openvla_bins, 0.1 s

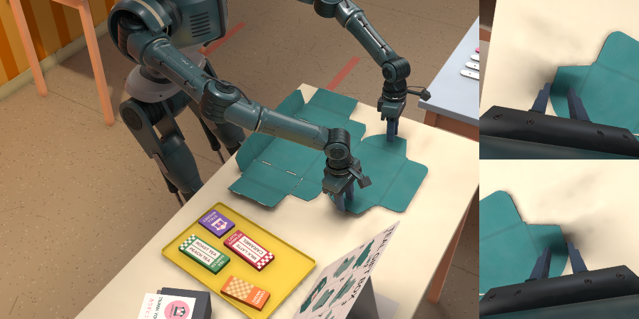R 279 111 1569, 21 71 67, -63 62 -46, 33. L 454 -75 1764, 9 84 54, -43 52 -73, 33. Base. Camera 1179, -3 -74 -68

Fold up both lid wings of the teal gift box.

129 127 128 128 129 128 70 128 128 127 128 128 128 70 128 128 128
